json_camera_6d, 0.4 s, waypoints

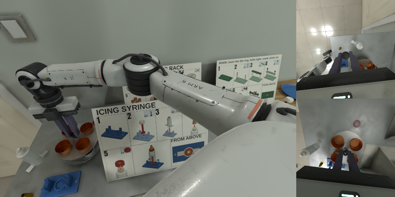R -307 142 491, 2 79 61, 99 -11 12, 19. L -454 190 329, 0 72 69, -26 -67 70, 30. Base. Camera 1360, 0 -72 -69
{"right": {"position": [-0.307, 0.142, 0.491], "rotation": [-0.160, -0.597, 0.786, 0.987, -0.111, 0.117], "gripper": 0.019}, "left": {"position": [-0.454, 0.190, 0.329], "rotation": [-0.966, 0.175, -0.189, -0.258, -0.669, 0.697], "gripper": 0.030}, "base": [0.000, 0.000, 0.000]}

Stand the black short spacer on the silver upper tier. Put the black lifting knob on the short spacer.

{"right": {"position": [-0.307, 0.151, 0.499], "rotation": [-0.158, -0.598, 0.785, 0.987, -0.110, 0.115], "gripper": 0.034}, "left": {"position": [-0.454, 0.190, 0.329], "rotation": [-0.966, 0.175, -0.189, -0.258, -0.669, 0.697], "gripper": 0.021}, "base": [0.000, 0.000, 0.000]}
